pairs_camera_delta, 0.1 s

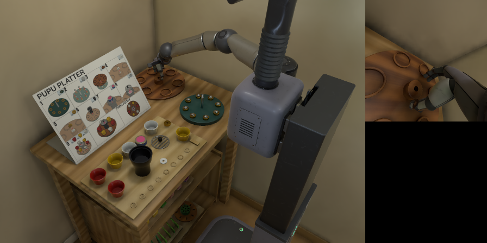R -114 -230 1589, 0 73 68, -40 -62 67, 60, tips 12 3 105, 20 76 105, 5 75 105, -9 34 55. Base. Camera 975, 0 -73 -68

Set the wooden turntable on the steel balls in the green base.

position x=+0 y=+1 z=+0 grip=-1 thumb thumb_x=+0 thumb_y=+1 thumb_z=+0 index index_x=+0 index_y=+0 index_z=+0 middle middle_x=+0 middle_y=-1 middle_z=+0 ring ring_x=+0 ring_y=+0 ring_z=+0 | base forward=+0 left=+0 turn_left=+0.0
